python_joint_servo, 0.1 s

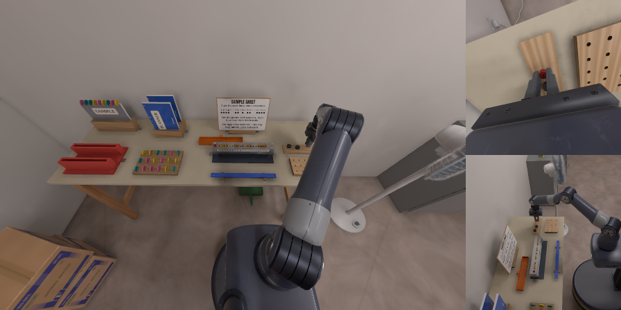R joints 27 68 43 0 69 -116, 623 -286 49, 0 0 -100, -100 2 0, 14. Torso joints 505. Base. Head 0 52. Camera 17 152 723, 61 0 -79, 0 -100 0
arm.servo_j([0.470, 1.189, 0.752, 0.001, 1.197, -2.025])
arm.gripper.move(0.014)
torso.move(0.505)
base.move(0.000, 0.000, 0.000)
head.move(-0.001, 0.907)

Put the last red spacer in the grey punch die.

arm.servo_j([0.417, 1.100, 0.880, 0.001, 1.160, -1.972])
arm.gripper.move(0.007)
head.move(-0.003, 0.907)
